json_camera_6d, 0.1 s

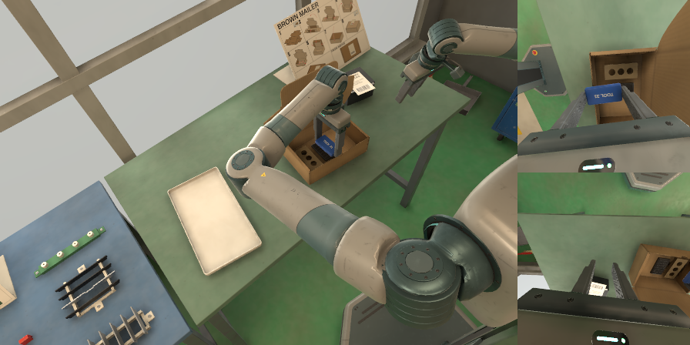R 485 -255 1139, -1 38 92, -85 49 -21, 40. L 228 -93 1133, 13 58 80, -57 -62 54, 83. Base. Camera 1869, -13 -57 -81
{"right": {"position": [0.485, -0.255, 1.139], "rotation": [0.527, 0.787, -0.319, -0.850, 0.485, -0.207], "gripper": 0.040}, "left": {"position": [0.228, -0.093, 1.133], "rotation": [-0.811, 0.528, -0.253, -0.571, -0.618, 0.540], "gripper": 0.083}, "base": [0.000, 0.000, 0.000]}

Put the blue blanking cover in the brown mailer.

{"right": {"position": [0.485, -0.255, 1.139], "rotation": [0.528, 0.787, -0.319, -0.849, 0.485, -0.208], "gripper": 0.040}, "left": {"position": [0.286, -0.138, 1.160], "rotation": [-0.850, 0.485, -0.205, -0.509, -0.660, 0.552], "gripper": 0.075}, "base": [0.000, 0.000, 0.000]}
